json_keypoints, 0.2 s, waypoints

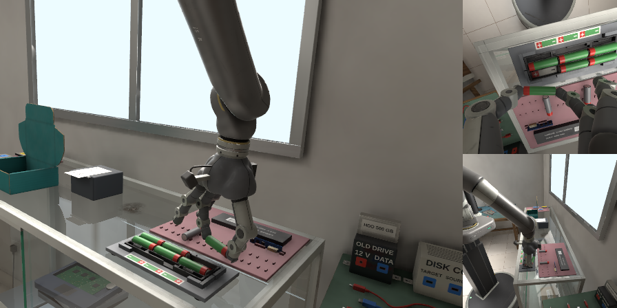R 561 62 67, -3 9 -100, -26 96 10, 61, tips 0 -44 176, 30 106 171, 0 41 178, -30 107 170. Base. Camera 315 -473 352, 43 88 -19, 90 -42 8
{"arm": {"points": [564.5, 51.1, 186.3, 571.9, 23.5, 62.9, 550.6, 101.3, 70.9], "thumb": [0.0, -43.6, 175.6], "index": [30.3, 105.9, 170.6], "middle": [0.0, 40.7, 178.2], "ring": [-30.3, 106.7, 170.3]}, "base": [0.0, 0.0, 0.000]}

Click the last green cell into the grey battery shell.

{"arm": {"points": [545.7, 53.7, 183.1, 555.0, 36.4, 60.1, 524.1, 94.8, 67.6], "thumb": [0.0, -40.1, 175.2], "index": [30.3, 105.9, 170.4], "middle": [0.0, 35.5, 177.5], "ring": [-30.3, 105.3, 171.3]}, "base": [-0.1, 0.0, 0.000]}
